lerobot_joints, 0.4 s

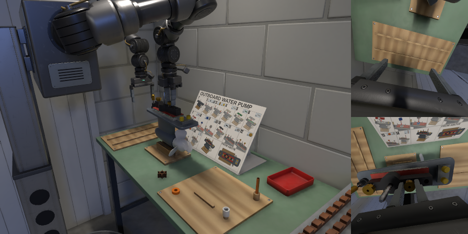R joints 105 10 -116 112 -63 5 2, 450 -83 267, 0 0 -100, 14 -99 0, 27. L joints 100 33 -124 113 -61 -2 79, 469 250 212, 0 0 -100, -100 -4 0, 110. Torso joints 854. Base. Camera -77 -959 560, 50 80 -34, 84 -54 -3
{"right_j1.pos": 105.1, "right_j2.pos": 9.5, "right_j3.pos": -116.2, "right_j4.pos": 112.0, "right_j5.pos": -62.6, "right_j6.pos": 5.1, "right_j7.pos": 2.2, "right_grip.pos": 24, "left_j1.pos": 100.3, "left_j2.pos": 32.7, "left_j3.pos": -123.7, "left_j4.pos": 112.9, "left_j5.pos": -60.5, "left_j6.pos": -2.4, "left_j7.pos": 78.9, "left_grip.pos": 100, "t1.pos": 854.1, "forward.pos": 0.0, "left.pos": 0.0, "turn_left.pos": 0.0}

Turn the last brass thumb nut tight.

{"right_j1.pos": 102.1, "right_j2.pos": 11.0, "right_j3.pos": -111.8, "right_j4.pos": 111.8, "right_j5.pos": -67.2, "right_j6.pos": 4.0, "right_j7.pos": 55.9, "right_grip.pos": 17, "left_j1.pos": 100.4, "left_j2.pos": 32.7, "left_j3.pos": -123.7, "left_j4.pos": 113.0, "left_j5.pos": -60.6, "left_j6.pos": -2.5, "left_j7.pos": 79.1, "left_grip.pos": 100, "t1.pos": 854.0, "forward.pos": 0.0, "left.pos": 0.0, "turn_left.pos": 0.0}
